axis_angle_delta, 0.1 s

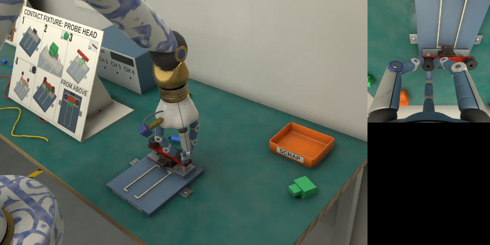R 499 -78 72, 0 1 -100, 50 86 1, 22, tips 0 -20 146, 14 11 147, -17 10 146. Base. Camera 8 -615 651, 57 60 -57, 67 -73 -11

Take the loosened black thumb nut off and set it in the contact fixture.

position: -0.1 -0.1 0.1; rotation: 0.00 0.00 1.00 27.5; gripper: 0.7; thumb: 0.0 1.1 -0.5; index: -1.5 -1.2 -0.9; middle: 1.4 -0.8 -0.7
base: 0.0 0.0 0.0
